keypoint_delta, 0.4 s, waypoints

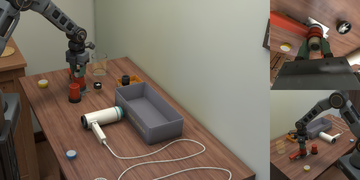R -243 823 1530, 0 100 0, 91 0 -41, 38. Base. Camera 919, 1 51 86, 100 -3 0

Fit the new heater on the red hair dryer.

R500507500504500499495500501
